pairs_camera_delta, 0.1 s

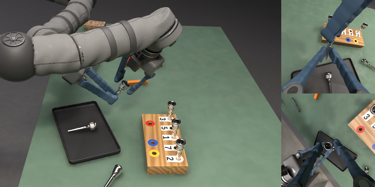R -42 -31 1031, -36 49 79, 71 69 -10, 35. L -85 9 1058, 72 59 36, 2 50 -87, 10. Camera 708, 6 -83 -55

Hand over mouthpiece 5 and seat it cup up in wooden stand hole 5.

R: position x=-3 y=+5 z=+6 | L: position x=+0 y=+0 z=+0 grip=-10
